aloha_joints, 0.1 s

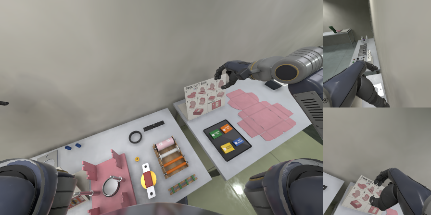R joints 74 82 -63 112 75 -69 20, 501 -269 1275, 25 7 -97, 93 25 26, 38, tips 15 21 124, 23 73 126, 6 74 126, -10 40 66, -21 39 60. L joints 95 95 -82 84 48 -89 121, 361 702 1249, 41 29 -87, 57 -82 0, 96, tips 15 12 123, 23 -101 126, 6 -106 125, -10 -40 66, -22 -39 60. Torso joints 736. Base. Head 0 52. Camera 107 1 1590, 61 0 -79, 0 -100 0
[1.663, 1.649, -1.426, 1.467, 0.840, -1.557, 2.110, 1.00, 0.015, 0.012, 0.123, 0.023, -0.101, 0.126, 0.006, -0.106, 0.125, -0.010, -0.040, 0.066, -0.022, -0.039, 0.060, 1.294, 1.431, -1.095, 1.947, 1.309, -1.206, 0.342, 0.39, 0.015, 0.021, 0.124, 0.023, 0.073, 0.126, 0.006, 0.074, 0.126, -0.010, 0.040, 0.066, -0.021, 0.039, 0.060, 0.736, 0.000, 0.000, 0.000, 0.000, 0.908]

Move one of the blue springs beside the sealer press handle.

[1.664, 1.631, -1.437, 1.471, 0.824, -1.548, 2.120, 1.00, 0.015, 0.009, 0.124, 0.023, -0.101, 0.125, 0.006, -0.102, 0.125, -0.010, -0.040, 0.067, -0.021, -0.039, 0.061, 1.293, 1.433, -1.095, 1.946, 1.309, -1.207, 0.343, 0.39, 0.015, 0.021, 0.124, 0.023, 0.074, 0.126, 0.006, 0.074, 0.126, -0.010, 0.040, 0.066, -0.021, 0.039, 0.059, 0.736, 0.000, 0.000, -0.001, -0.003, 0.906]
